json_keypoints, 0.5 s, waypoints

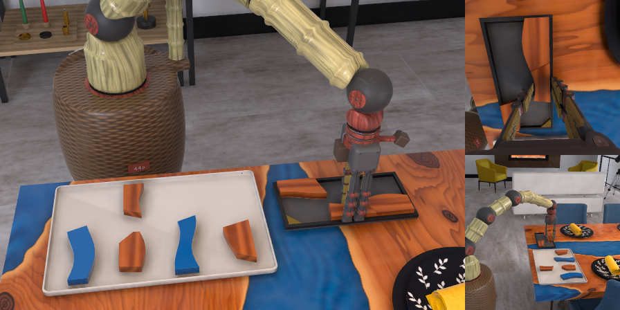R 732 332 821, 0 0 -100, 97 -24 0, 43. Base. Camera 1505 -245 1678, -73 30 -62, 37 93 1
{"arm": {"points": [732.0, 332.2, 941.4, 701.2, 339.6, 821.4, 762.4, 324.7, 821.3]}, "base": [0.0, 0.0, 0.000]}

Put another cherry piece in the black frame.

{"arm": {"points": [718.0, 320.6, 980.7, 684.8, 334.5, 856.5, 779.4, 319.1, 866.8]}, "base": [0.0, -0.1, 0.000]}
